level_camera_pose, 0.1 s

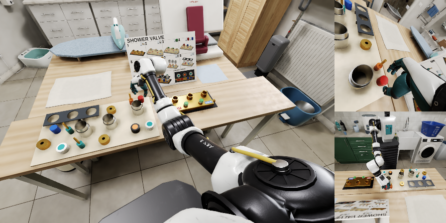R -138 559 579, 0 100 0, -89 0 45, 44, tips 15 17 124, 24 76 126, 6 76 125, -10 40 66, -21 40 59. Base. Camera 630, 2 78 63, 100 -2 0
R465640395500600500411500545044t500500500i500500500m500500500r500500500l500500500 B500500500

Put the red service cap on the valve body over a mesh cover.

R466641395500600500411500545044r500501500l499500500
